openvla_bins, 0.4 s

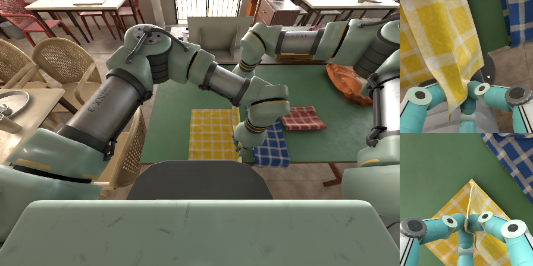R 171 -191 623, 0 34 94, 25 91 -33, 0, tips 0 -9 143, 6 4 143, -7 3 143. L 155 58 503, 0 53 85, 99 -14 9, 0, tips 0 8 143, 5 -3 142, -6 -1 142. Base. Head 0 58. Camera 1389, 0 -53 -85

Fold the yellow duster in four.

104 128 127 132 138 127 49 128 128 128 128 128 128 128 128 128 109 129 128 128 133 115 48 128 128 128 128 128 128 128 128 128 128 128 128 128 128
